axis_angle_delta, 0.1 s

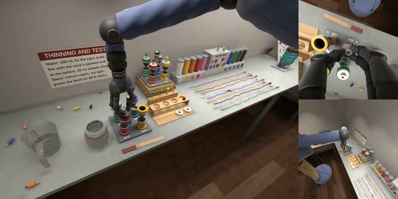R 723 -260 187, -15 0 -99, 2 100 0, 10, tips 0 -19 176, 15 13 177, -15 14 177. Base. Camera 280 45 695, 53 -57 -63, -69 -72 7

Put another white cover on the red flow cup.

position: 0.0 -0.1 -0.6; rotation: -0.48 0.87 0.11 0.9; gripper: 0.0; thumb: 0.0 0.5 -0.2; index: 0.0 -0.3 -0.1; middle: 0.0 -0.3 -0.1
base: 0.0 0.0 0.0
